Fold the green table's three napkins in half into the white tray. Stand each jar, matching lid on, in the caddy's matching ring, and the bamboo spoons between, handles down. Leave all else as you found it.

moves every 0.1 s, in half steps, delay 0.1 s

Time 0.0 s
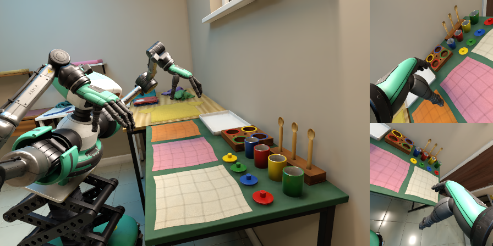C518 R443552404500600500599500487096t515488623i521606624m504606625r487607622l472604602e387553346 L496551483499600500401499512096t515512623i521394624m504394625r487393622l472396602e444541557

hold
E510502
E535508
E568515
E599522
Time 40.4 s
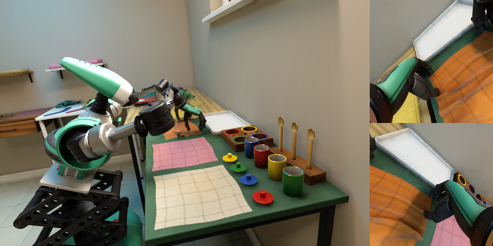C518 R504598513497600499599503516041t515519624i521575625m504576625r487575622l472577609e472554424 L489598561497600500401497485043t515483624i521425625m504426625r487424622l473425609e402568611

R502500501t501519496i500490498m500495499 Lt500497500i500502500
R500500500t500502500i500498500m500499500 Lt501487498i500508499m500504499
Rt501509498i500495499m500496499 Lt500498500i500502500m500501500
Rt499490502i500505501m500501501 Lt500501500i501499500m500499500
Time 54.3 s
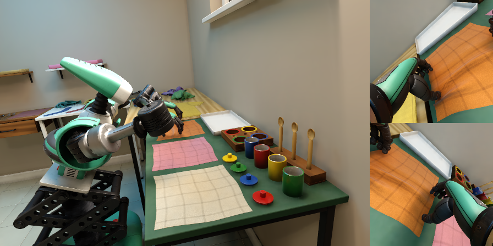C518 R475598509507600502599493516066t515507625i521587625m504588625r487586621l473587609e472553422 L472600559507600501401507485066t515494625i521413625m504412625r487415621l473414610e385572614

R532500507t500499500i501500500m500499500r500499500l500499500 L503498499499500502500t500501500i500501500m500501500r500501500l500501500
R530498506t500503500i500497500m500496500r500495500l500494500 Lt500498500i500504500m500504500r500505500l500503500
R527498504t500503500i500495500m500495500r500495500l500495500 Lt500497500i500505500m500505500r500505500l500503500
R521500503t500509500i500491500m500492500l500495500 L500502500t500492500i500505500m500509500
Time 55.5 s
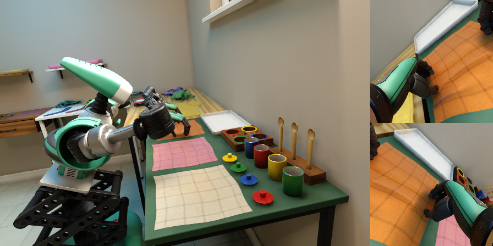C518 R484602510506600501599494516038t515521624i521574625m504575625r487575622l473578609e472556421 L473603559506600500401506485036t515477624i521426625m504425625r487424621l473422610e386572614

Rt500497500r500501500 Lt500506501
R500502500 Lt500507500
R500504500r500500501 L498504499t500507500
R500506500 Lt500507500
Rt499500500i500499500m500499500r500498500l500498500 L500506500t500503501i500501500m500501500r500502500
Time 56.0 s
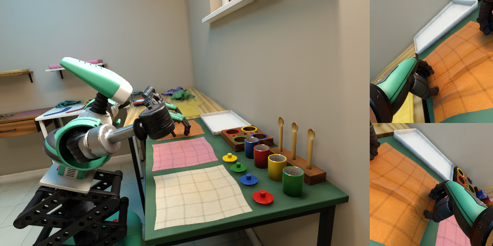C518 R485602510506600501599494516040t515519624i521575625m504575625r487576622l473578609e472556421 L473603559506600501401506485040t515480624i521425625m504425625r487424621l473422610e386572614

Rt500504500i500498500r500494500l500494500 Lt500498500i500502500r500506500l500506500
R502506501t500501500m500499500r500498500l500498500 L502506501t501490499i500505499m500503499
R504506500t500505500i500498500m500499500r500495500l500496500 L504504502t502480495i500510498m500506498
R506504501500500500500t501514497i500493498m500496499l500497500 L505504503t502475493i500512497m500507498r500502500l500503500
R506504501t501500500i500498500m500497500r500499500l500499500 L508502502t502477493i499512498m500507499r500503500l500503500
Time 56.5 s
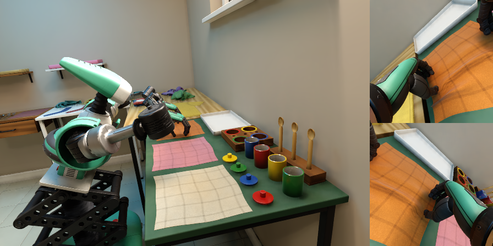C518 R485602510506600501599494516039t515519624i521573625m504574625r487572622l472574609e472556421 L473603559505600500401505485029t516473623i521430624m504428624r487430621l473428610e386572614

R506504501t501512498i500495499r500497500l500497500 L506500501t501488497m500506500r500504500l500504500
R504502500t502519495i500490498m500495499r500497500l500497500 L504502502t498519506i500492503m500498502r500499500l500499500
R504504500t502527492i499486497m500493498r500496500l500496500 L504504502t498521507i501492503m500498502r500499500l500499500
R504502502t499495501i500503501m500499500r500501500l501500500 L504504502r500499500
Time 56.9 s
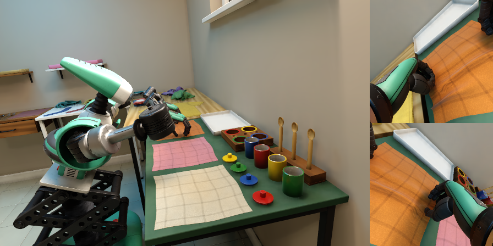C518 R486602510505600501599495516023t516530623i521566624m504570625r487568622l472570609e473556421 L474604559506600501401506485003t517455619i520439623m504435624r487433621l473431610e387573614

R504502502t499494503i500503502m500500501r500498500l500498500 L504508500t499509503i500498501m500500501r500502500l499502499
R504502502t500502500i500498500m500497500r500496500l500496500 L502508501t499508503
R504504502t502521492i500487496m500493498 L502506501t499506502i500502500m500502500
R506506501t503523491i500487496m500492498r500496500l500496500 L504506502t500498500i500505499m500502499r500506500l500506500
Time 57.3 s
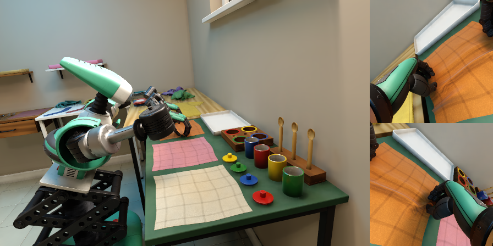C518 R486603510506600501599494516015t515535622i521564625m504567625r487565622l472567609e473556421 L475603559506600500401506485018t516467623i521433626m504433625r487433621l472431609e387573614

Rt501513495r500497500l500497500 Lt501488496i500509497m500505498r500506500
R504504502t501508497i499493498r500497500l500497500 L504506502t502477491i499514495m500507497
R505504503t501507497m500498500r500497500l500497500 Lt503471487i499515495m500508497
R506504501t501507498i499494499r500497500l500497500 L506502501t503477488i500513495m500507497r500502500l500502500
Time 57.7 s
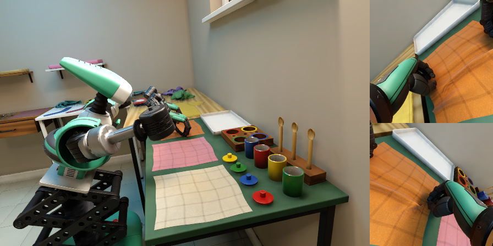C518 R487603510506600501599494516000t516546619i521558623m504560623r487561622l472563609e473557421 L476604559506600500401506485002t517457620i521442623m504438624r487439621l472437609e388573614

R506504501t501505499i500495499 L504500500t502484492i500511496m500505499r500502500l500502500
R500500500t501504499m500499500r500498500l500498500 L500500500t499516506i501494502m500494503r500499500l500499500
Rt501505499m500498500r500498500 Lt500504503i499502500m500498502r500503500l500502500
Ri500494498 Lt502490496i499509497m500502500l500503500
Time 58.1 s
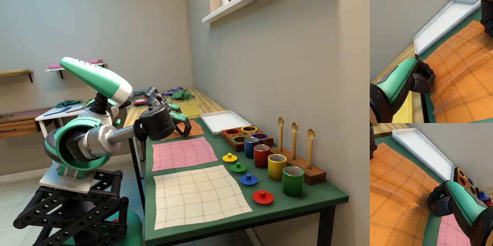C518 R487603511506600501599494516000t516545620i521557624m504560624r488558622l472560609e473557421 L476604559506600501401506485000t516451618i521443623m504443622r487440621l472439609e388573614

Rt501506498l500499500 Lt504477488i499513495m500507498
Rm500497499r500499500 Lt503479489r500502500
Rt501504499i499494499l500498500 Lt500517505i501494502m500494502r500495500l500495500
Rt500500501i499496499m500499500 Lt500517506i501494503m500494503r500495500l500495500
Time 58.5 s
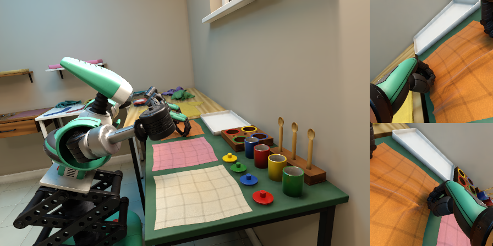C518 R487603511506600501599494516000t516546621i521558624m504559624r488556622l472558609e473557421 L476604559506600500401506485000t515450618i520444623m504445622r487443622l472441609e388573614

Rt500497502i500498500r500499500 L500498500t500518505i501491503m500493503r500494500l500494500
Rt500495502i500499500 L500494500499500502500t500510503m500497502r500499500l500499500
Rr500498500l500499500 L501488498t500513502i500490501m500495500r500496500l500496500
Rt500494502i500499500 L501482498501500503500t500507502i500501500m500499500r501500500l500500501
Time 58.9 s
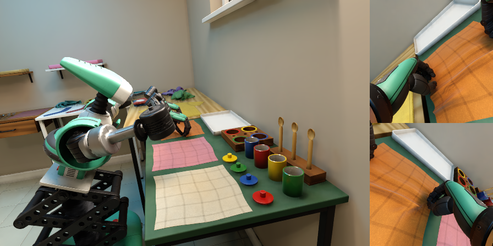C518 R488603511506600501599494516000t515545621i521558625m504559624r488555622l472557609e473557421 L476603559506600500401506485013t515466624i521436626m504439626r487438622l472435609e388573614

Rt500494502m500500501 L501484498t500506500i500498499m500495500r500495500l500495500
Ri500501500 L500490500t500499500i500503499m500499500r500499500l500499500
L500494500t500503499i500496499m500494500r500494500l500494500
L502496501501500498500t500500499i500499500m500498500r500498500l500499500
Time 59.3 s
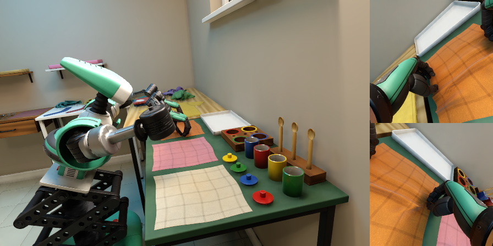C518 R488603511506600501599494516001t516542623i521557625m504559625r488554622l472556609e473557421 L476600559505600501401505485024t515473625i521434626m504434626r488434622l472432609e390572614

Rt499496501 Lt500505500i500495500m500494500r500494500l500494500
L500498500t500501500i500498500m500498500r500498500l500499500
L500498500499500497500t500506500i500494500m500494500r500494500l500494500
Lt500501500i500498500m500498500r500498500l500499500
